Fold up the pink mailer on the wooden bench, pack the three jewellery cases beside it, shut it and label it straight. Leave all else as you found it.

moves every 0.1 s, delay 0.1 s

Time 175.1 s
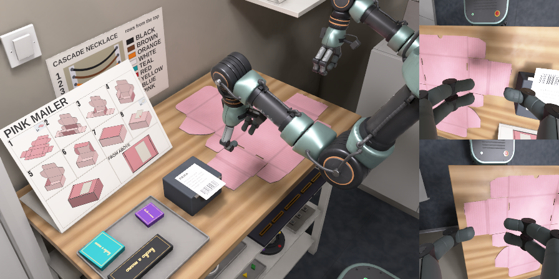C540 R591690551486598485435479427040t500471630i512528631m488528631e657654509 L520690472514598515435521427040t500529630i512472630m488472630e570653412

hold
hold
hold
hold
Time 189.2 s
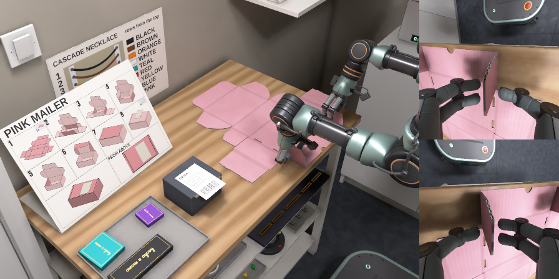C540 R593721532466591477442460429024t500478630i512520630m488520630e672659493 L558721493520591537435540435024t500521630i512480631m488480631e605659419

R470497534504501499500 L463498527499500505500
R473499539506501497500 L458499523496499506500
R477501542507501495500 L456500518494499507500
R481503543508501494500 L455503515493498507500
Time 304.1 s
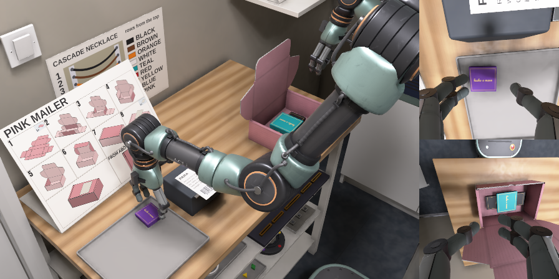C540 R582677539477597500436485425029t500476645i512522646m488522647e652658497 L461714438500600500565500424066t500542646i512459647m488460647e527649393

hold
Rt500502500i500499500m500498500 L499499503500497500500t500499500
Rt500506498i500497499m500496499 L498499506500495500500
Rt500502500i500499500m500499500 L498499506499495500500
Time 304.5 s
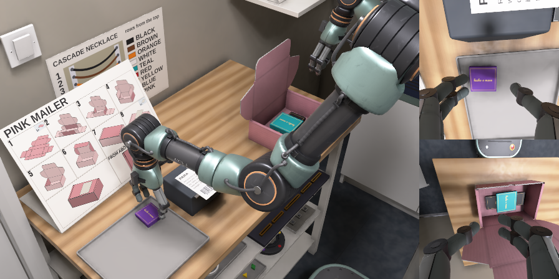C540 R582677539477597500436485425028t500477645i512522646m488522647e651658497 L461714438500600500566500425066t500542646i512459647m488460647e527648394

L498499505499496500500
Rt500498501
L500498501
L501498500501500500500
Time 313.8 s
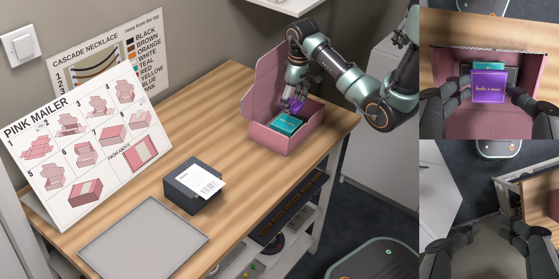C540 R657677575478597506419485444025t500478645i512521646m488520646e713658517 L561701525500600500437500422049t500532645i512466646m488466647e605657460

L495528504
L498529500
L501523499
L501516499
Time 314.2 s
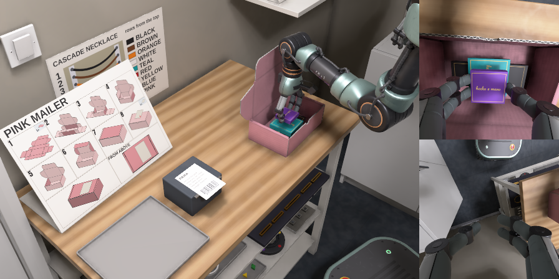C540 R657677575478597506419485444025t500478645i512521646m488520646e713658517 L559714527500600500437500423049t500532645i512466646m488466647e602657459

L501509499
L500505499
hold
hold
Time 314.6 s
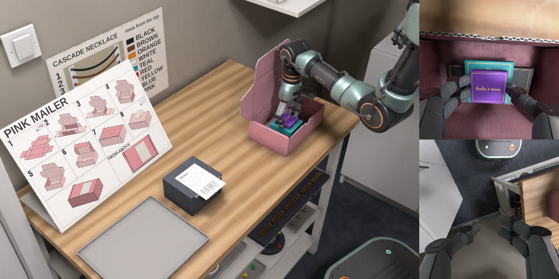C540 R657677575478597506419485444025t500478645i512521646m488520646e713658517 L559717527500600501437501423049t500532645i512466646m488466647e602657459

Lt500489498i500511498m500509499
Lt500496500i500504500m500503500
Lt500501500i500499500m500499500
Lt500502500i500498500m500498500
Lt500503500i500497500m500497500
Lt500504500i500496500m500496500
Lt500506500i500494500m500494500
Li500494500m500494500
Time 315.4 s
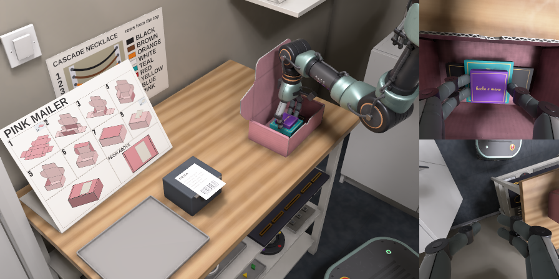C540 R657677575478597506419485444025t500478645i512521646m488520646e713658517 L559717527500600501437501423057t500537646i512463646m488463647e602657459

Lt500503500i500495500m500494500
Li500496500
L501499499i500501500m500496500
Lm500501500
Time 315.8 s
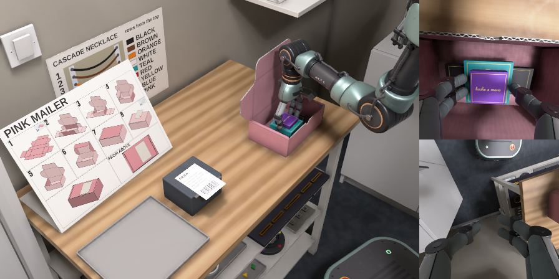C540 R657677575478597506419485444025t500478645i512521646m488520646e713658517 L559717526500600500437501423066t500541646i512458646m488458647e602657459

L500496499i500503500m500503500
L500485499
L501472498
L503460491501498499500
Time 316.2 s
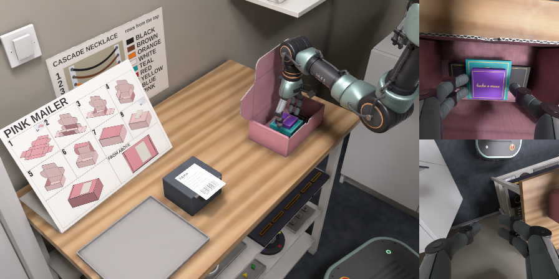C540 R657677575478597506419485444025t500478645i512521646m488520646e713658517 L559713526500600501437500423064t500541646i512460646m488460647e602657459

L502454480502496498500
L493464463503495496500
L484479450504494495500
L481486446504494495500
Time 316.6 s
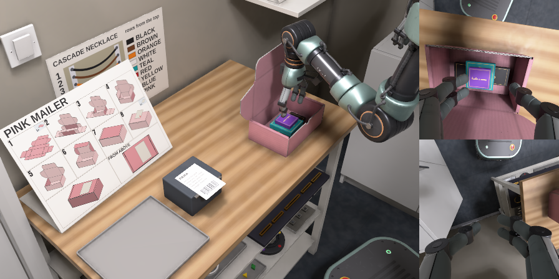C540 R657678576478597506419485444025t500478645i512521646m488520646e713658517 L558697515504600505442506419063t500541646i512460646m488460647e600658451

L482490451504495496500
L487488459505495495500
L496482472506494492500
L503477482507493490500
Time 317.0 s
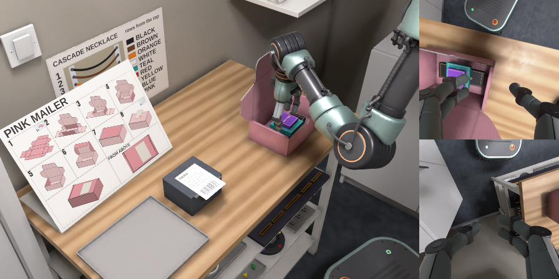C540 R656677575478597506419485444025t500478645i512521646m488520646e713658517 L551690495511598514451518415063t500541646i512460646m488460647e573648415

L515472498508492487500
L528469517509492484500
L530472524508494487500
L522481520506497492500
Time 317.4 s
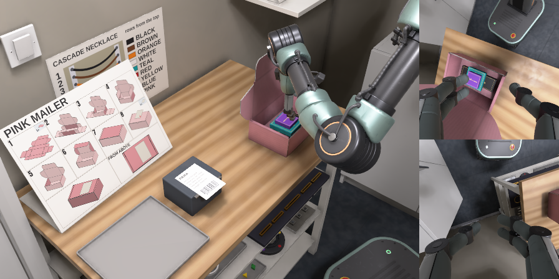C540 R656677575478597506419485444025t500478645i512521646m488520646e713658517 L559679498526593526464534413063t500541646i512460646m488460647e564639407

L513490512503499495500
L505496504
hold
hold
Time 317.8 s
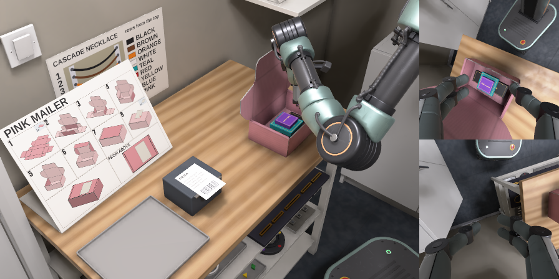C540 R657677575478597506419485444025t500478645i512521646m488520646e713658517 L564676503531590530468539414063t500541646i512460646m488460647e566643411

hold
hold
hold
L502500500
hold
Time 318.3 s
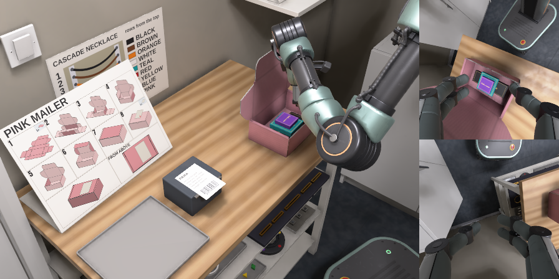C540 R657677575478597506419485444025t500478645i512521646m488520646e713658517 L564676503531590530468539414063t500541646i512460646m488460647e566643411

hold
hold
B502502506
B505507521
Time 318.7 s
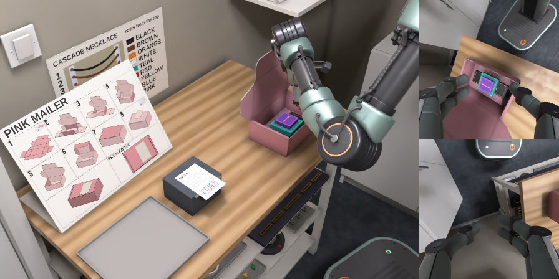C540 R656677575478597506419485444025t500478645i512521646m488520646e712658518 L564676503531590530468539414063t500541646i512460646m488460647e567643411

B509513538
B512519552
B514522561
B515523563
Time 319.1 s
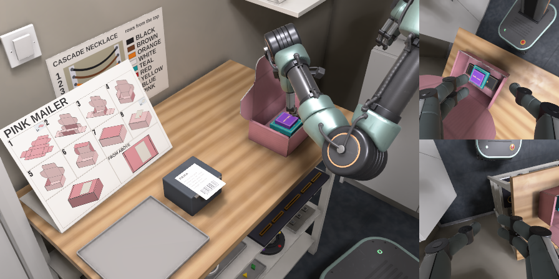C540 R639677574477597503425484436025t500478645i512521646m488520646e701658522 L555675493528590533477539411063t500541646i512460646m488460647e566643402

B514521558
B511517548
B507511534
B504505517
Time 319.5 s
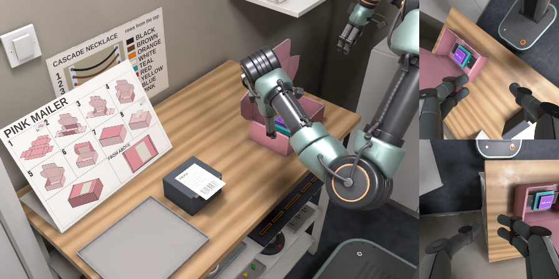C540 R607677567478597500437485424025t500478645i512521646m488520646e678658527 L538676472522590537493540408063t500541646i512460646m488460647e566643384

hold
hold
hold
hold
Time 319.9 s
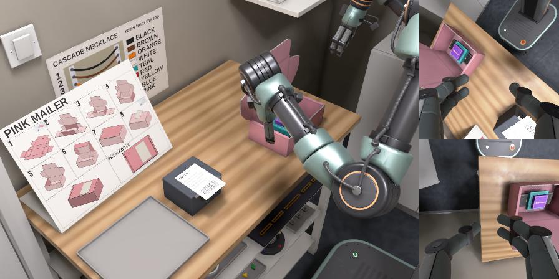C540 R603677565477597499440485422025t500478645i512521646m488520646e675658527 L537676469521590538495540408063t500541646i512460646m488460647e567643382

hold
hold
hold
hold
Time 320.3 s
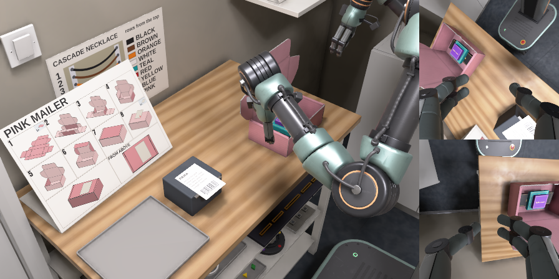C540 R603677565477597499440485422025t500478645i512521646m488520646e674658527 L537676468521590538495540408063t500541646i512460646m488460647e567643382

R503497503495505501500 L495495504501498498500t500497500i500502500m500503500
R503494506490511501500 L488492508502497495500t500489500i500511500m500511500
R503491510484517501500 L480488514504495492500t500488500i500512500m500512500
R503489510479522502500 L476485519505493489500t500488500i500512500m500512500
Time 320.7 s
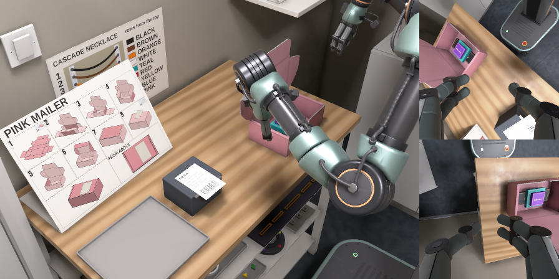C540 R603676566476597494434479428025t500478645i512521646m488521646e677657534 L534674470523589540499541409058t500538646i512463647m488463647e564643384

R503488509476525502500 L477486522506490486500t500489500i500511500m500511500
R502489506476525502500 L482491521506488483500t500495499i500503500m500503500
R500490504476524502500 L487494520505488480500t500497500i500502500m500502500
R498492503476524502500 L490495520504488479500t500497499i500502499m500502499
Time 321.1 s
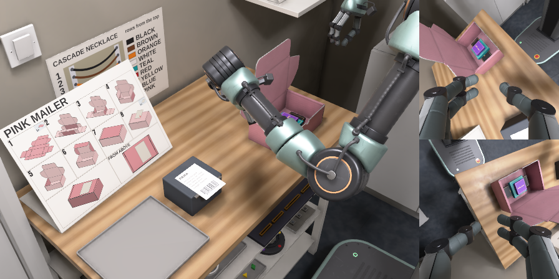C540 R604672570468591472415460465025t500478645i512521646m488521646e688647552 L525669479535579550521546414031t500524646i512476647m488476647e557644394

R494494503475522501500 L492497521504487479500t500491497i500507498m500507498
R490496503473519501500 L494498522504487480500t500499500i500501500m500501500
R481496502472517501500 L496498523504488480500t500495498i500504499m500504499
R473496501472517500500 L499498523504488479500t500503502i500500501m500499501
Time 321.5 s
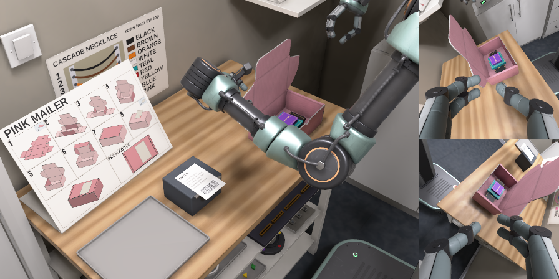C540 R600669571455576453412454512025t500478645i512521646m488521646e693642558 L521667489547562563550539423022t500519644i512479645m488480645e554646404

R466497500471517500500 L501499524504487479500t500498500i500502500m500502500
R463498497472516500500 L503500524504487479500t500494499i500505499m500505499
R462498493472517500500 L505499525504487479500t500502501i500499501m500500501
R462498490472517500500 L508499525504488480500t500504501
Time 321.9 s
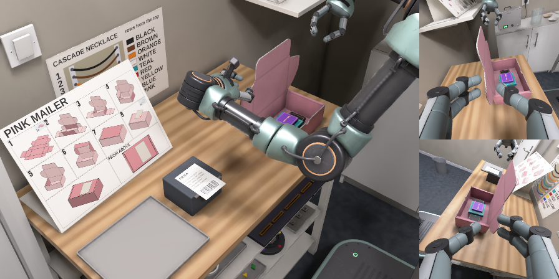C540 R586667571441551438420469551025t500478645i512521646m488521646e681647556 L521667501551542575574523437020t500518644i512481646m488481646e556648411

R465499485476514501500 L513500525503490485500i500497501m500497501
R470500480481511501500 L517500525502493490500
R477500479488507500500 L516499521502496494500
R486499482 L512499513
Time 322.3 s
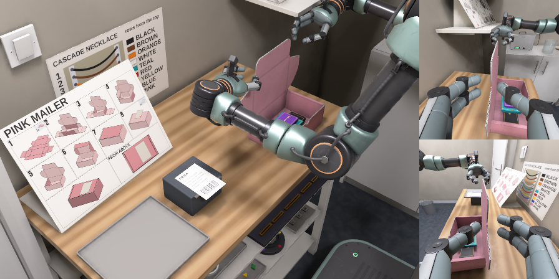C540 R569667565427527437433492574025t500478645i512521646m488521646e671652548 L526667512548527584586506449025t500521645i512479647m488480647e563652417

R494498490500501500500 L507499506500500500500
R499499496
hold
hold
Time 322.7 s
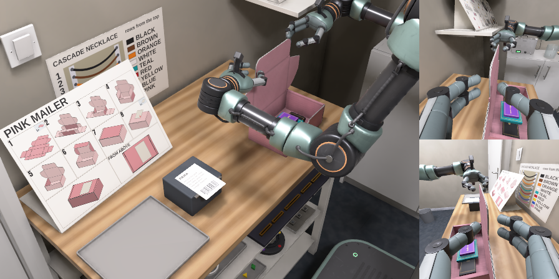C540 R565667560425525438435495576025t500478645i512521646m488521646e669654544 L529667516547525584587505450025t500522645i512479647m488479647e565653420

hold
hold
R501499499 L500499498
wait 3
R495499491t500505500i500496500m500495500 L508499506500500501500t500495500i500505500m500505500
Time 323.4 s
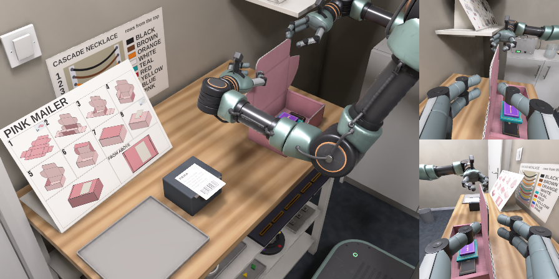C540 R565667560425525438435495576025t500478645i512521646m488521646e669654543 L529667516547525584587505450025t500522645i512479647m488479647e565653419

R490499483501499501500 L515499512
R490499485t500505500i500496500 L514498511i500505500m500505500
R494499490t500505500i500496500m500495500 L508499507t500495500i500505500m500505500
R497499494t500505500i500496500m500495500 L505499504t500495500i500505500m500505500
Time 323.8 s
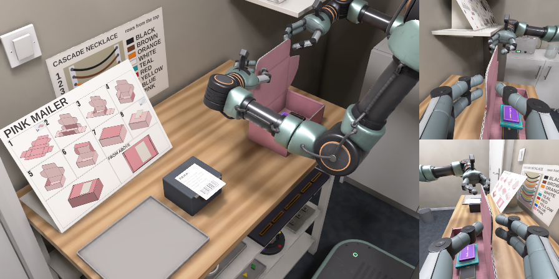C540 R562667555426525438435494576017t500483645i512517646m488516646e666655540 L533667520547526584586505450017t500517645i512483647m488483647e569655422

Rt500505500i500496500m500495500 L503499502i500505500m500505500
R500499499t500505500i500496500m500495500 Lt500495500i500505500m500505500
Rt500505500i500496500m500495500 Lt500495500i500505500m500505500
R501499499t500505500i500496500m500495500 L501499499501500501500t500495500i500505500m500505500
